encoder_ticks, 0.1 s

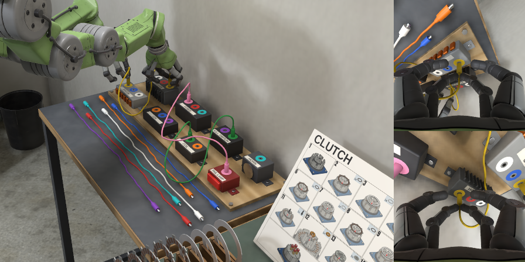R joints -36 37 27 23 21 -73 -71, 629 200 95, 34 25 -91, -60 80 0, 36, tips 18 -26 131, 18 26 130, -18 8 144, -18 -8 144. L joints 28 -15 63 50 55 -105 -121, 529 332 78, 33 -24 -91, 60 80 1, 36, tips 18 26 131, 18 -26 130, -18 -8 144, -18 8 144. Torso joints 784. Base. Camera -161 -1246 904, 45 72 -52, 85 -53 1
1641,2468,2359,2308,2285,1213,1241,36,18,-26,131,18,26,130,-18,8,144,-18,-8,144,2368,1876,2765,2617,2675,850,669,36,18,26,131,18,-26,130,-18,-8,144,-18,8,144,784,0,0,2048

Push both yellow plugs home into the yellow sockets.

1641,2488,2326,2295,2277,1236,1233,36,18,-26,130,18,26,131,-18,-8,135,-18,8,135,2368,1888,2743,2607,2665,868,656,37,18,26,131,18,-26,130,-18,8,135,-18,-8,136,783,0,0,2048
